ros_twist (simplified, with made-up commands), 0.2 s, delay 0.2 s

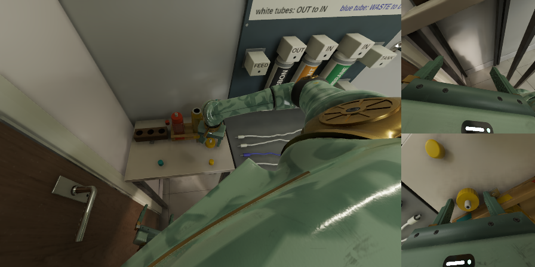R 367 -321 836, 0 0 -100, 81 59 1, 69. L 285 34 726, 68 -62 -39, -73 -52 -46, 110. Base. Head -39 54. Camera 102 -46 1428, 46 -37 -81, -63 -78 0

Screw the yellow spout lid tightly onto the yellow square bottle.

right_twist: {linear: {x: 0.000, y: 0.000, z: 0.000}, angular: {x: 0.00, y: 0.00, z: 0.00}}
right_gripper: {position: 0.038}
left_twist: {linear: {x: 0.000, y: 0.000, z: 0.000}, angular: {x: 0.00, y: 0.00, z: 0.00}}
left_gripper: {position: 0.110}
cmd_vel: {linear: {x: 0.000, y: 0.000}, angular: {z: 0.00}}
head: {pan: 0.00, tilt: 0.00}
